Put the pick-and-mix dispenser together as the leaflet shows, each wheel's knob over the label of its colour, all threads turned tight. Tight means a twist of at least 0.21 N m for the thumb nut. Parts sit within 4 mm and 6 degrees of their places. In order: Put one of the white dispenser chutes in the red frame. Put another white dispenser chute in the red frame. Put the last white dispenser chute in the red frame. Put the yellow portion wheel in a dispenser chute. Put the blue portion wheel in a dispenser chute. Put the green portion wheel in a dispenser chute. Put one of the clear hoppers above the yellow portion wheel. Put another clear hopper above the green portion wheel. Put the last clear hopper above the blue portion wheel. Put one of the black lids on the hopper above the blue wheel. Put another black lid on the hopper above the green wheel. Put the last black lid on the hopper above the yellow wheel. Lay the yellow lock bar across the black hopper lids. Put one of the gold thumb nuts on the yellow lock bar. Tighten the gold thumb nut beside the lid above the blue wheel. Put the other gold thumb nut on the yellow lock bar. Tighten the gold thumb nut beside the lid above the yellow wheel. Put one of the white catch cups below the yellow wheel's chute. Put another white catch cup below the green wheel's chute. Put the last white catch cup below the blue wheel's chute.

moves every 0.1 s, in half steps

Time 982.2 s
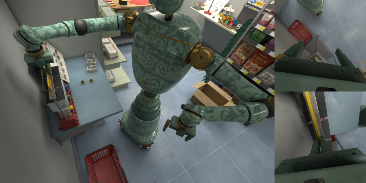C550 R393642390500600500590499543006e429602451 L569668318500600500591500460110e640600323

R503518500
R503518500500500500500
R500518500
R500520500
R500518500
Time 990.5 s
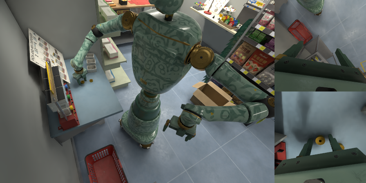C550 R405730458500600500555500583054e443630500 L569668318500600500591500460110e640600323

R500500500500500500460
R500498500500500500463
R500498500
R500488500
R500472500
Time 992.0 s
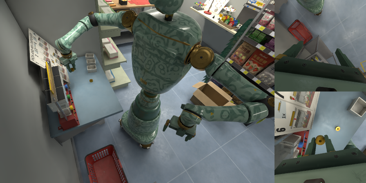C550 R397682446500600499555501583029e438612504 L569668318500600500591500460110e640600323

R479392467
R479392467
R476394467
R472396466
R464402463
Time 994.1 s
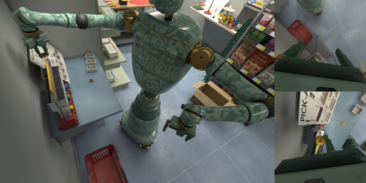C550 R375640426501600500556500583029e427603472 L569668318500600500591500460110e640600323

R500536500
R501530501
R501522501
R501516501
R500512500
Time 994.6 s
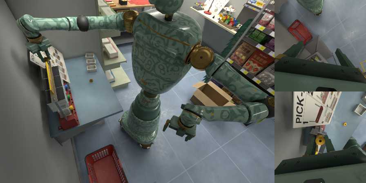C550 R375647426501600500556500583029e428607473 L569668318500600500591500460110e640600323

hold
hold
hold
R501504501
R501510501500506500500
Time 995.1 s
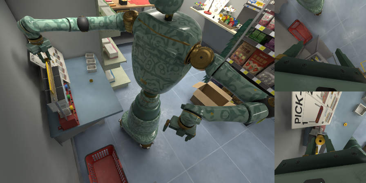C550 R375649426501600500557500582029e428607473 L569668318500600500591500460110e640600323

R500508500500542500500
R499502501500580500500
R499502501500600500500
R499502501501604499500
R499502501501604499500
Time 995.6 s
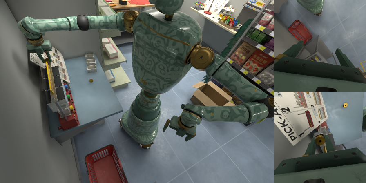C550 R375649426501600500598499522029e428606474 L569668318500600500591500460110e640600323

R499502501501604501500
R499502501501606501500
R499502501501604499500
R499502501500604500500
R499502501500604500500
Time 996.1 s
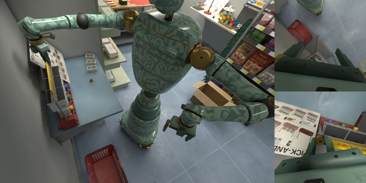C550 R375649426500600500575500434029e427603474 L569668318500600500591500460110e640600323

R499502501500604500500
R499502501500604500500
R499502501500604500500
R499502501501604499500
R499502501501606499500
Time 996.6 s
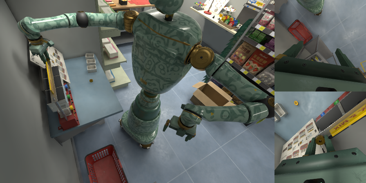C550 R375649425501600500490500400029e427601475 L569668318500600500591500460110e640600323

R499502501501604501500
R499502501501604501500
R499502501500604500500
R500502503500604500500
R500502503501596499500
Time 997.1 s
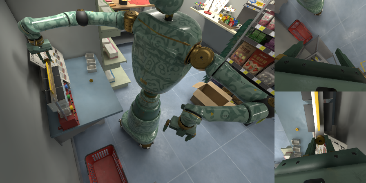C550 R375649425501600499414500449029e427599476 L569668318500600500591500460110e640600323

R500502503501562499500
hold
hold
R500502503500500500500
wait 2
R500502503501500501510
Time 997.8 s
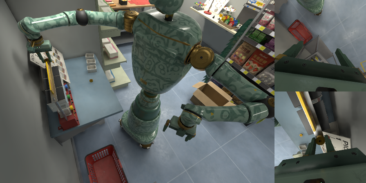C550 R375649425501600499406501466029e427598476 L569668318500600500591500460110e640600323

R500502503501500501509
hold
hold
R501498499500492500500
R500498500500454500500
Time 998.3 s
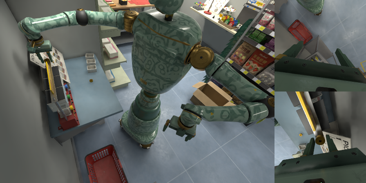C550 R375650426500600500406500465038e427598476 L569668318500600500591500460110e640600323

R500500500500414500500
R500500500497394500500
R501500499497390500500
R501498501500390500500
R501500501500388500500
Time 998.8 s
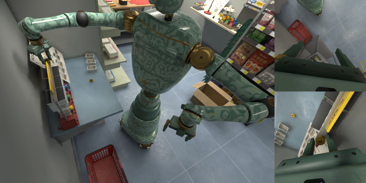C550 R375650426501600499469499405038e427601476 L569668318500600500591500460110e640600323

R500500500499388501500
R500500500499388501500
R500498500499390501500
R500498500499390501500
R501500499499388501500
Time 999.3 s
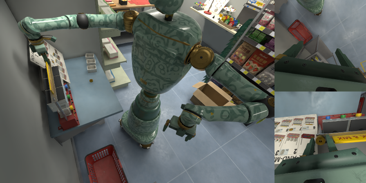C550 R375650426501600498564498423038e427604475 L569668318500600500591500460110e640600323

R501500501501388501500
R501500501500390500500
R500498500499390501500
R500500500499390501500
R500498500499388501500e500504497
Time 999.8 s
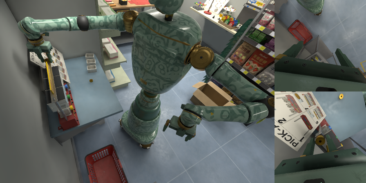C550 R375650426501600499599499514038e428607474 L569668318500600500591500460110e640600323

R501500501499390501500
R501498501499388501500
R500500500500390503500
R500500500500390503500
R501500501500390500500
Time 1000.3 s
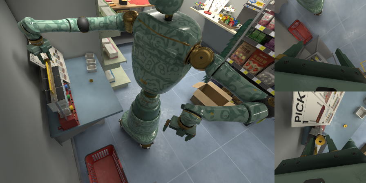C550 R375650426501600499541500591038e428609473 L569668318500600500591500460110e640601323

R500498500500388500500
R500498500499390501500
R501500501499390501500
R501500501499388501500
R500498500499390501500
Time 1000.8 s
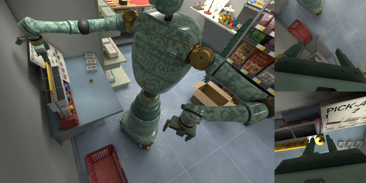C550 R375650426501600499444501583038e428612471 L569668318500600500591500460110e640601323

R500500500499390501500
R500500500500396500500
R500498500500436500500
R500498500500474500500
hold
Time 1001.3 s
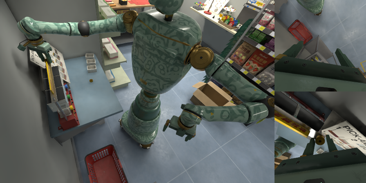C550 R375650426501600500404501528038e429613469 L569668318500600500591500460110e640601323

R501500501500500500482
hold
hold
hold
R500500500500508500500
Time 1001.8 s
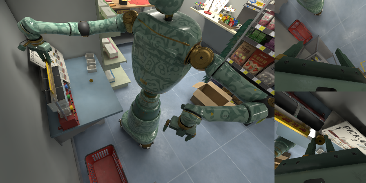C550 R375650426501600500404501528029e429614470 L569668318500600500591500460110e640601323

R500500500500546500500
R500500500500586500500
R501500501501606499500
R501500501501612499500
R501500501501612499500
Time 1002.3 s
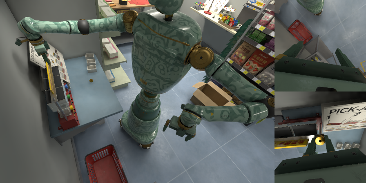C550 R375650426501600499455501589029e428611471 L569668318500600500591500460110e640601323

R501500501501612499500
R501500501501610499500
R500500500501610499500
R500500500501610499500
R500500500501610499500
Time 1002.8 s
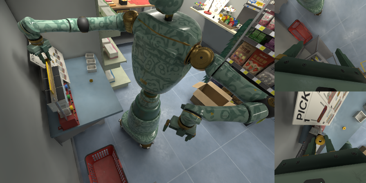C550 R375650426501600499551500586029e428608473 L569668318500600500591500460110e640601323

R501500501501612499500
R501500501501612499500
R500500500501610499500
R500500500501610499500
R500500500501610499500
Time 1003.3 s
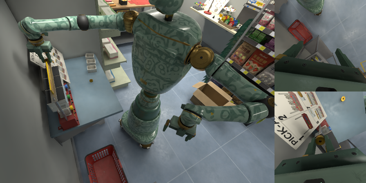C550 R375650426501600499600500502029e427606474 L569668318500600500591500460110e640601323

R500500500501610499500
R500500500500610497500
R500500500500610497500
R500500500501610499500
R500500500501612499500
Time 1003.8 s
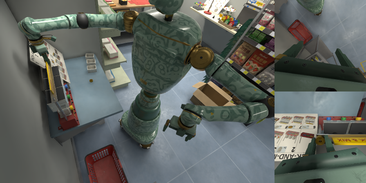C550 R375650426501600499555499417029e427603475 L569668318500600500591500460110e640601323

R500500500500610500500
R500500500500610500500
R500500500500612500500
R500500500501612499500
R500500503501612499500
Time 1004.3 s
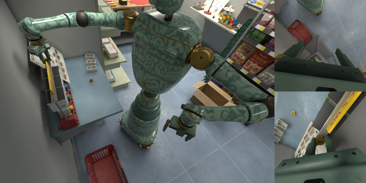C550 R375650425501600500458500409029e427600475 L569668318500600500591500460110e640601323

R500500503500610500500
R500500503500610500500
R501500501501604499500
R501500501501564499500
R501500501501524499500
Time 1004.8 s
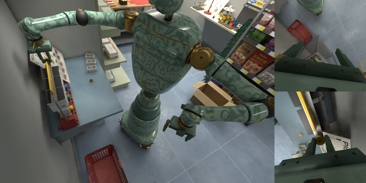C550 R375650425501600499406500465029e427598476 L569668318500600500591500460110e640601323

hold
hold
R501500501500500500510
R500500503500500500509
hold
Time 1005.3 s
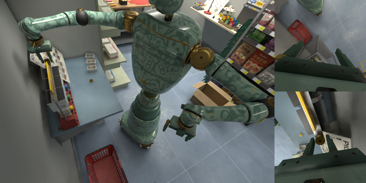C550 R375650426501600499406500466038e427598476 L569668318500600500591500460110e640601323

hold
R501500499500492500500
R501500499500456500500
R500498500500414500500
R500498500500394500500
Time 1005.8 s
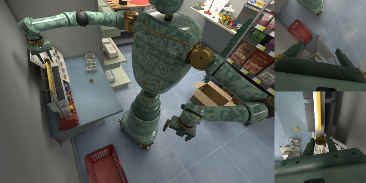C550 R375650426501600500428500431038e427599476 L569668318500600500591500460110e640601323

R500500500499390501500
R501500501499390501500
R501498501499390501500
R500498500500390500500
R500500500500390500500
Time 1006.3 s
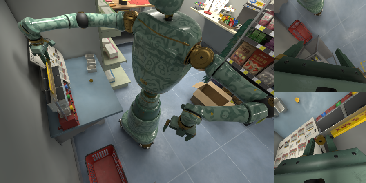C550 R375650426501600499520499402038e427602475 L569668318500600500591500460110e640601323

R500500500499388501500
R500500500499390501500
R501500501500390500500
R500498500500388500500
R500500500499390501500
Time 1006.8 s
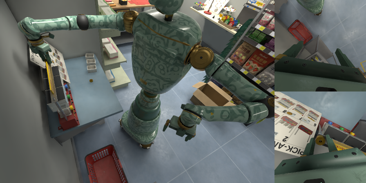C550 R375650426501600499593499464038e427605474 L569668318500600500591500460110e640601323

R500500500499390501500
R501500501499388501500e500506497
R501498501500390503500
R500498500500388503500
R501500499500390500500
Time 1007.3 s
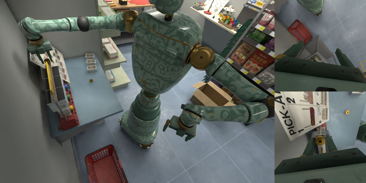C550 R375650426501600499580500561038e428607474 L569668318500600500591500460110e640600323

R500500500500392500500
R500498500499390501500
R501498501499390501500
R501498501499388501500
R500500500500390500500
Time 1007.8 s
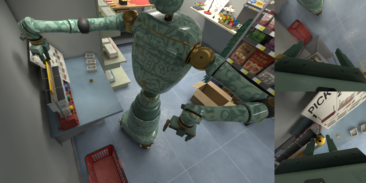C550 R375650426501600499491501600038e428610472 L569668318500600500591500460110e640600323

R500500500500388500500
R500500500499390501500
R501500501499390501500
R501500501499390501500
R500498500499396501500
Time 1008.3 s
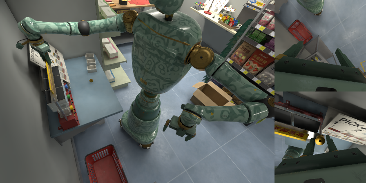C550 R375650426501600499411501546038e429613470 L569668318500600500591500460110e640600323

R500500500500434500500
R500500500500476500500
hold
R501498501500500500482
hold
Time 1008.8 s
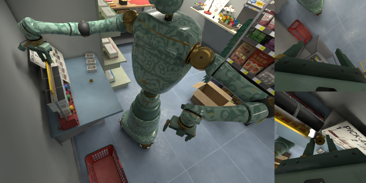C550 R375650426501600499404501528030e429614470 L569668318500600500591500460110e640600323

hold
hold
R500498500500508500500
R500498500500546500500
R500498500500586500500
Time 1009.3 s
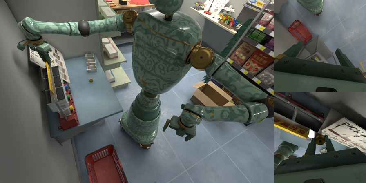C550 R375650426501600499412501548029e429613470 L569668318500600500591500460110e640600323

R500500500501606499500
R500500500501610499500
R500500500501612499500
R500500500500612500500
R500500500500610500500
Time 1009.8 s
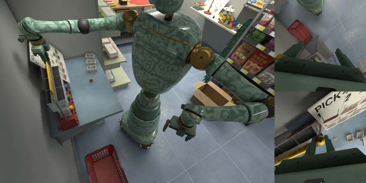C550 R375650426501600499493501600029e428610472 L569668318500600500591500460110e640600323

R500500500501610499500
R500500500501612499500
R500500500501610499500
R500500500501610499500
R500500500501612499500
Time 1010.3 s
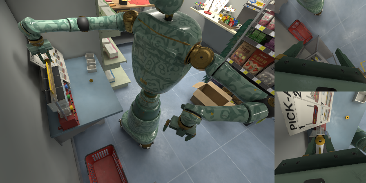C550 R375650425501600499581500559029e428608473 L569668318500600500591500460110e640600323

R500500500501612499500
R500500500501610499500
R500500500501610499500
R501500501501610499500
R501500501500612500500
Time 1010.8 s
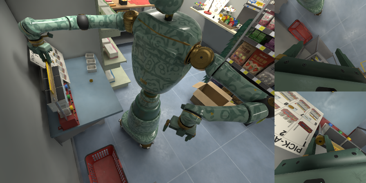C550 R375650425500600499593499463029e427605475 L569668318500600500591500460110e640600323

R501500501501610499500
R500500500501612499500
R500500500500610500500
R500500500500612500500
R501500501500610500500
